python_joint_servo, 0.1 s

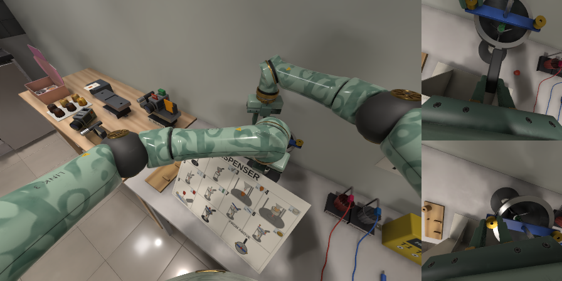R joints 85 19 -92 51 -122 100 7, 590 -185 1101, -1 0 -100, -8 -100 0, 23. L joints 70 -8 -86 83 77 -97 88, 416 -167 1093, 35 -23 -91, -53 -85 1, 24. Torso joints 502. Base. Head 0 47. Camera 104 -1 1539, 68 0 -73, -1 -100 0
right.servo_j([1.487, 0.325, -1.613, 0.888, -2.137, 1.740, 0.116])
right.gripper.move(0.023)
left.servo_j([1.226, -0.143, -1.505, 1.450, 1.339, -1.685, 1.538])
left.gripper.move(0.024)
torso.move(0.502)
base.move(0.000, 0.000, 0.000)
head.move(-0.005, 0.821)

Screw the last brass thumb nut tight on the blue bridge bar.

right.servo_j([1.484, 0.325, -1.604, 0.890, -2.146, 1.746, 0.215])
right.gripper.move(0.017)
left.servo_j([1.226, -0.143, -1.504, 1.448, 1.338, -1.684, 1.539])
left.gripper.move(0.019)
